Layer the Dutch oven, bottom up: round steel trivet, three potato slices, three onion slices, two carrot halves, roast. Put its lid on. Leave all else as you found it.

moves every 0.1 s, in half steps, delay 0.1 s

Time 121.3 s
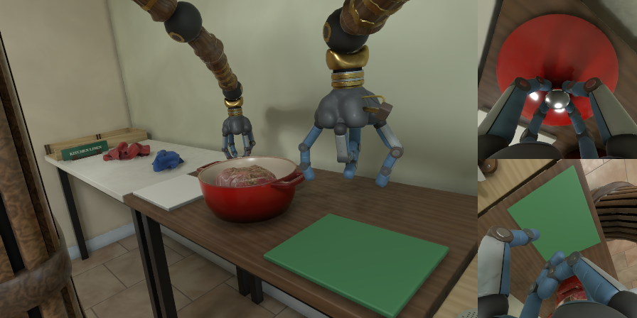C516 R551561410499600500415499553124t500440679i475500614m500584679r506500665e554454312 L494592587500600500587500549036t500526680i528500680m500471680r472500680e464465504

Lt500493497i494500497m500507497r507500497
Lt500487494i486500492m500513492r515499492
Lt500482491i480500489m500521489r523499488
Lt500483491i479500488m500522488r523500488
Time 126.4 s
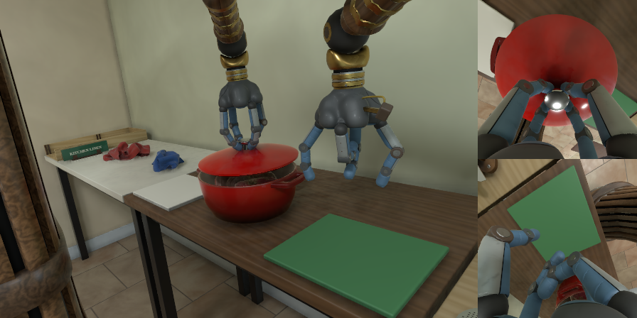C516 R551561410499600500415499553124t500440679i475500614m500584679r506500665e554454312 L501554484504600501587496549029t500523679i523500678m500474679r476500679e481440390

L491504499
L491500499
L491494499
L488490497
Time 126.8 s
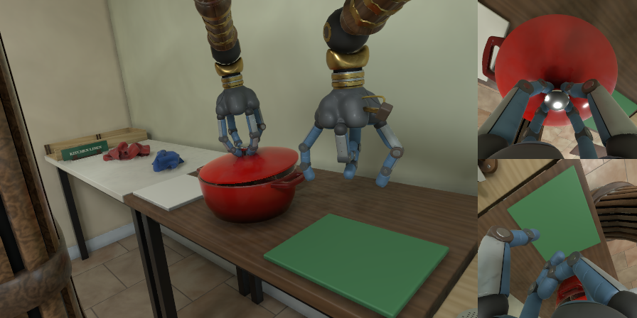C516 R551561410499600500415499553124t500440679i475500614m500584679r506500665e554454312 L500558484509600502587491548029t500523679i523499678m500474679r476500679e479443390

L486486496
L487488495499500502500
L492494498500500504500
L498500499498500508500
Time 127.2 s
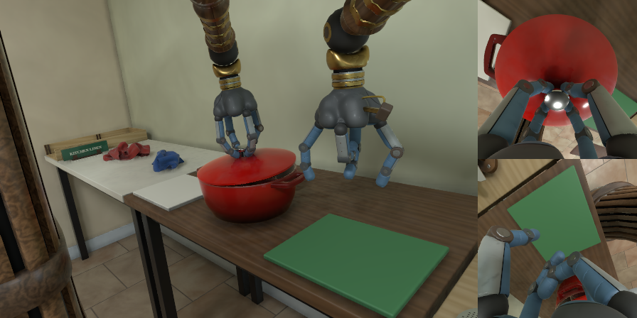C516 R551561410499600500415499553124t500440679i475500614m500584679r506500665e554454312 L498559484508600502587492549029t500523679i523499678m500474679r476500679e478443389

L502504501497498510500
L502506501497500510500
L499502502499500506500
L497502501
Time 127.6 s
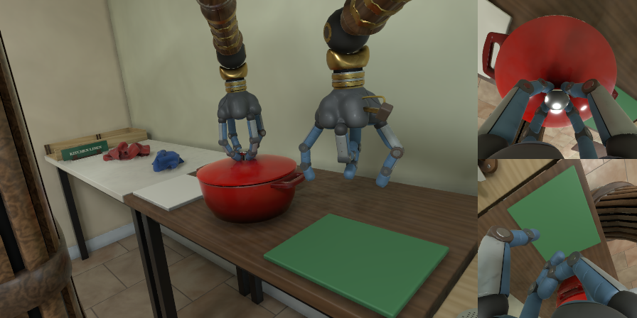C516 R551561410499600500415499553124t500440679i475500614m500584679r506500665e554454312 L499561484501600499587499549029t500523679i523500679m501475678r476500678e481443393

L497504501
hold
hold
L498496499
